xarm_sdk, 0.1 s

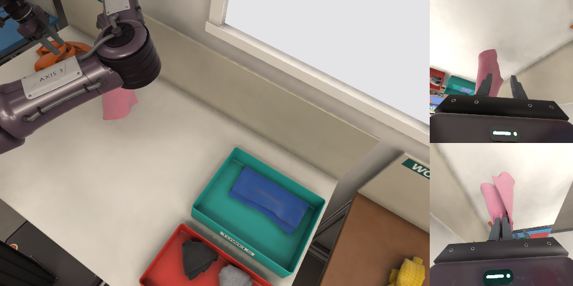R 555 -78 1243, 4 34 -94, -99 13 1, 4. L 500 150 1132, 27 -41 -87, 84 54 0, 40. Base. Camera 37 -680 1872, 51 21 -83, 54 -84 12
right.set_servo_cartesian([554.8, -78.4, 1242.5, 179.7, 19.8, -97.6])
right.set_gripper_position(31)
left.set_servo_cartesian([500.2, 150.4, 1131.6, 179.9, 29.3, 123.0])
left.set_gripper_position(312)
base.move(0.0, 0.0, 0.0)

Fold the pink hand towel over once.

right.set_servo_cartesian([549.4, -87.1, 1235.8, 179.9, 18.7, -104.1])
right.set_gripper_position(45)
left.set_servo_cartesian([499.8, 149.4, 1130.6, 179.9, 27.7, 117.2])
base.move(0.1, 0.0, 0.0)
